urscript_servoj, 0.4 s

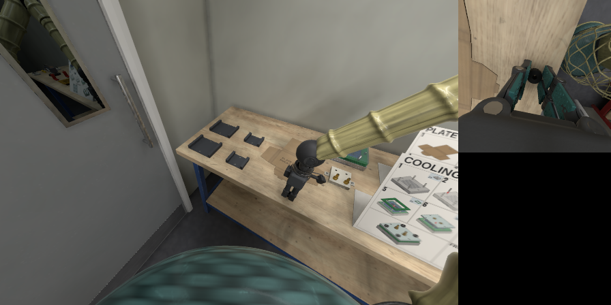R joints 146 36 16 140 -78 -39 13, 485 -239 32, 0 1 -100, -83 55 0, 24. Torso joints 596. Base. Camera 133 2 598, 72 3 -70, 4 -100 0
servoj([2.5514, 0.6249, 0.2811, 2.4395, -1.3682, -0.6778, 0.2215])
rq_move(200)
set_torso([0.596])
set_base([0.000, 0.000, 0.0000])

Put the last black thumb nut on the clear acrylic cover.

servoj([2.7059, 0.7392, 0.2993, 2.4091, -1.1974, -0.8593, -0.0577])
rq_move(252)
set_torso([0.595])
set_base([0.000, 0.000, 0.0001])
